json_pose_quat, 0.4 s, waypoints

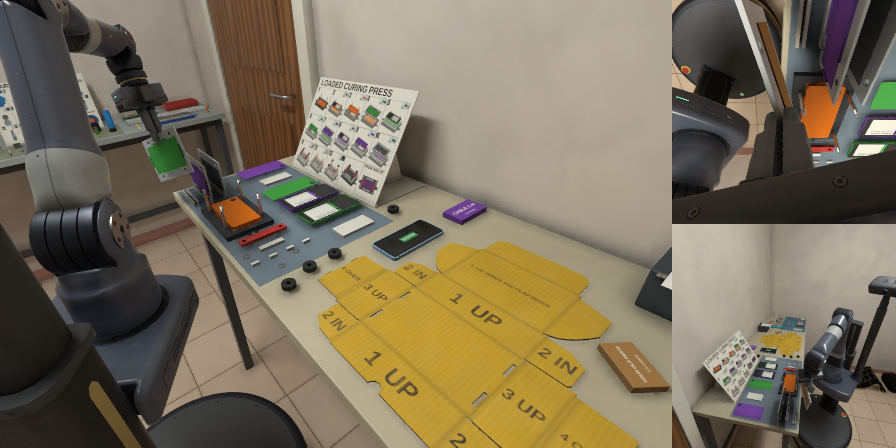R 463 -4 207, -25 -21 -94, 76 -65 -6, 3. Base. Camera -473 -384 445, 86 -5 -51, -10 -99 -7
{"arm": {"position": [0.463, -0.004, 0.207], "rotation": [0.043, 0.893, 0.417, -0.161], "gripper": 0.003}, "base": [0.000, 0.000, 0.000]}

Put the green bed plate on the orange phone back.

{"arm": {"position": [0.423, -0.021, 0.217], "rotation": [0.092, 0.739, 0.571, -0.344], "gripper": 0.000}}
